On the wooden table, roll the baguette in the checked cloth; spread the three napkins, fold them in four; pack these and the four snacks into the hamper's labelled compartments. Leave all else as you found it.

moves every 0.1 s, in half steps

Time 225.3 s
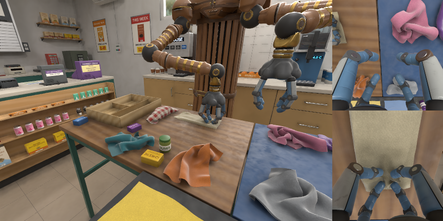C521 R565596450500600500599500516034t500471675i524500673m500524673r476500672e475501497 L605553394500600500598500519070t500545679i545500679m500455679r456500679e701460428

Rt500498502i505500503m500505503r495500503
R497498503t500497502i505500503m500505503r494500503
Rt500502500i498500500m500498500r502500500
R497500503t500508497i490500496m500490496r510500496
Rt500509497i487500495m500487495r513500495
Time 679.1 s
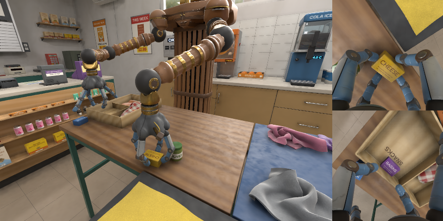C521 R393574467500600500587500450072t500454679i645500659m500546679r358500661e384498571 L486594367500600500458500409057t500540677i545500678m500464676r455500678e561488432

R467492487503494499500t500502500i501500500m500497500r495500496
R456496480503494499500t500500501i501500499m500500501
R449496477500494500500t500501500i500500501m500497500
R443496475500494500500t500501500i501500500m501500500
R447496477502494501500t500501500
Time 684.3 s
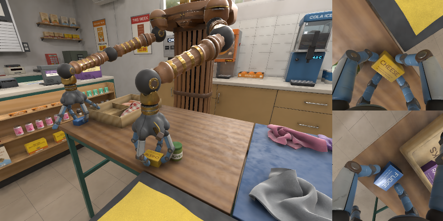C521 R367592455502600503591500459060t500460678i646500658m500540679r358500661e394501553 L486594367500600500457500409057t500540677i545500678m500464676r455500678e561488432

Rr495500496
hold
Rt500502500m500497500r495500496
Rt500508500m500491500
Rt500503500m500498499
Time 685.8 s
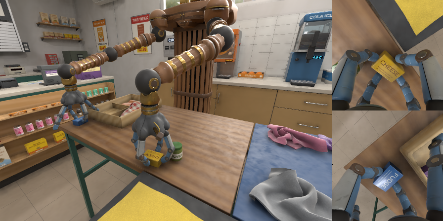C521 R367593455502600503591500459040t500469678i634500668m500529678r362500664e394501553 L486594367500600500457500409057t500540677i545500678m500464676r455500678e561488432

Rt500508497i497500502r508500506
Ri497500502r508500505
Ri497500502r508500505
Ri497500502r508500505
Rr508500505
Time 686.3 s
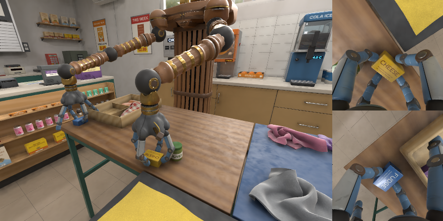C521 R367593455502600503591500459040t500470679i629500671m500530678r374500672e394501553 L486594367500600500457500409057t500540677i545500678m500464676r455500678e561488432

hold
hold
hold
R503494503 L503494503
R503486503 L503486503
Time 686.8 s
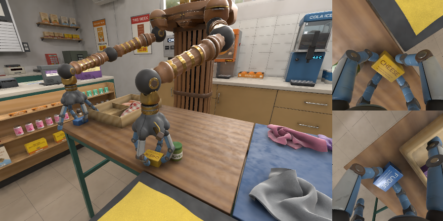C521 R367592456502600503591500459040t500470679i628500672m500530678r379500676e393501553 L486593367500600500458500409057t500540677i545500678m500464676r455500678e561488432

R501480503e500482485 L501478503
R501474503e500482485 L501472503
R501468503 L500470504
R501466503 L500464504
R501464503 L500458504e494480498
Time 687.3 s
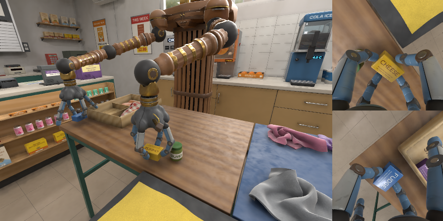C521 R367585455501600503591500459040t500470679i628500672m500530678r379500676e391497555 L485585367500600500458500409057t500540677i545500678m500464676r455500678e564484431

R501460503 L496452509e494474498
R500456504 L491450516e494476498
R500454506 L488452519500502500500e492480499
R499456508 L487460523e489486500
R496458511502502501500 L486468524e487488501
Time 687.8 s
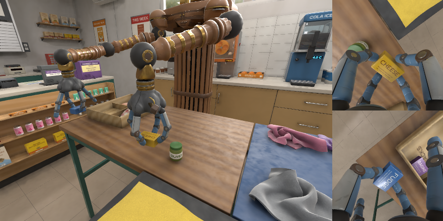C521 R366573457501600503591500458040t500470679i628500672m500530678r379500676e388492557 L482574372500600499457499410057t500540677i545500678m500464676r455500678e567475429

R494464515 L484480528
R486468524500502500500 L480484533
R475470535500504500500 L475488542502502501500
R467472545501504498500 L470488548
R464474552501504498500 L467488556500502500500e480496503
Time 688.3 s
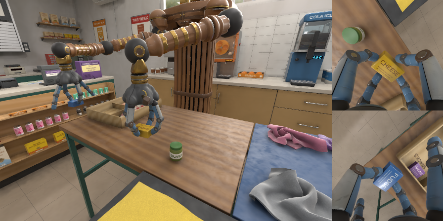C521 R360565465501600503590500456040t500470679i628500672m500530678r379500676e384489564 L475571383500600500456500410057t500540677i545500678m500464676r455500678e567473429

R463480554500504500500e483492536 L465490561e475492503
R463486554500504500500e487490533 L463490565500502500500e473496502
R464490552500504500500e491498529 L461490566e469498503
R467496549500504500500e491502527 L459492570502502501500e467500506
R470498548500504500500e492500525 L458494572e464502505
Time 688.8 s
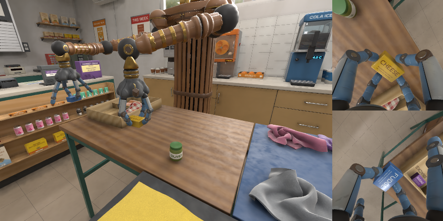C521 R350563480501600503588500452040t500470679i628500672m500530678r379500676e379488578 L464569401500600500454500411057t500540677i545500678m500464676r455500678e562470429

R471496546500504500500 L458494573500502500500e460504508
R473496545500504500500 L458494573e458506509
R477498542502504501500 L456494571502502501500e457504511
R484496530 L457496569502502501500e456502513
R493496519500502500500 L460496568500502500500
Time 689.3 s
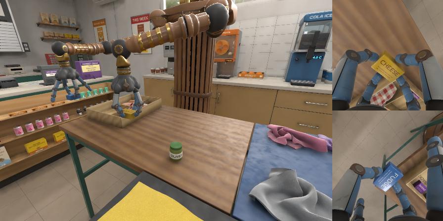C521 R343563490501600503586500450040t500470679i628500672m500530678r379500676e377488587 L453568419500600500453500412057t500540677i545500678m500464676r455500678e553469431

R498498510 L461498564500502500500
L460498562
L458498561502502501500e452508517
L458498563e451502519
L458498563e451504521
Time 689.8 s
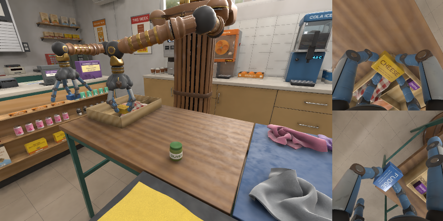C521 R342563491502600503586500449040t500470679i628500672m500530678r379500676e377489588 L439568438500600500452500412057t500540677i545500678m500464676r455500678e542469435

L456498562e447508524
L455500564500502500500e441510528
L453498563
Rm502489495 L454500561
L456500562499502502500
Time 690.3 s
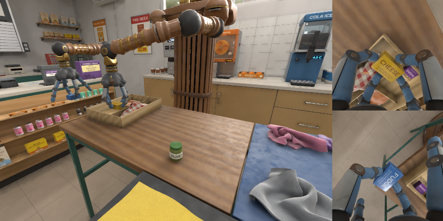C521 R342563491502600503586500449040t500470679i628500672m501530678r379500676e377488588 L426569456501600500451500413057t500540677i545500678m500464676r455500678e528471442

L456500560e445508534
Rm500489495 L457500558e449504536
L460500557e451508536
L463502554500502500500e450512538
L467502549e457512537
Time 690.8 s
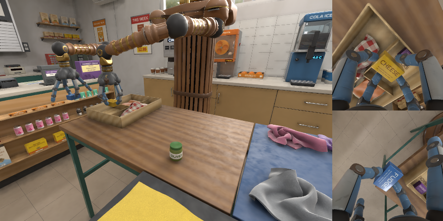C521 R342563491502600503586500449040t500470679i628500672m501530678r379500676e377488588 L414570471501600500450500414057t500540677i545500678m500464676r455500678e514472452

L469502546e460512536
L472504543e462510534
Rm499489495 L477506540499502502500
L479506537
L480512533
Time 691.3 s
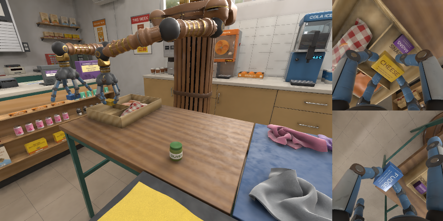C521 R342563491502600503586500449040t500470679i628500672m500530678r379500676e377488588 L406572482501600500449500414057t500540677i545500678m500464676r455500678e506474460

L484512528
L488512523
L493510517
L498506510
L500500504
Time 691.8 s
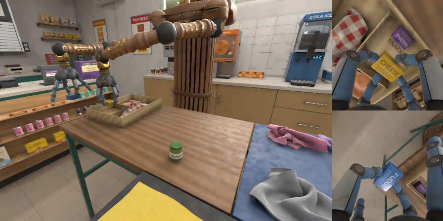C521 R342563491502600503586500449040t500470679i628500672m500530678r379500676e377488588 L403576487500600500449500414057t500540677i545500678m500464676r455500678e502477464

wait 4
R504496501 L504496500
R504496500
L504496500
hold
R504496501
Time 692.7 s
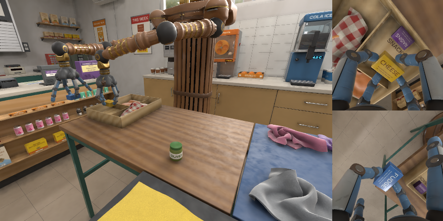C521 R343563491502600503586500449040t500470679i628500672m500530678r379500676e377488588 L403575487500600500449500414057t500540677i545500678m500464676r455500678e502477464

hold
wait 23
L504500501
L504506501
L505514504
L504522506e490512513
